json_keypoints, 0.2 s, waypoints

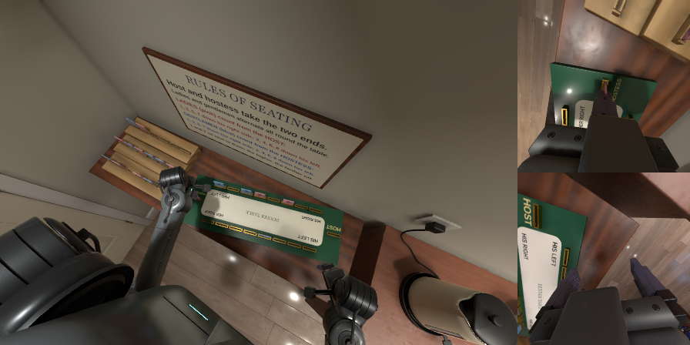R 252 -204 935, 0 0 -100, -69 -73 0, 94. L 243 378 862, 0 0 -100, 95 31 0, 2. Base. Camera 207 31 1672, 31 20 -93, 55 -84 0
{"right": {"points": [252.3, -203.5, 1054.9, 291.3, -162.4, 934.7, 213.1, -245.4, 935.0]}, "left": {"points": [243.1, 377.5, 981.7, 253.4, 381.1, 861.7, 232.6, 374.2, 861.7]}, "base": [0.0, 0.0, 0.000]}

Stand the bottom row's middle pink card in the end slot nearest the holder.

{"right": {"points": [252.2, -203.5, 1054.8, 291.2, -162.4, 934.7, 213.0, -245.3, 935.0]}, "left": {"points": [242.9, 377.3, 981.1, 261.8, 384.0, 861.1, 223.9, 371.4, 861.1]}}
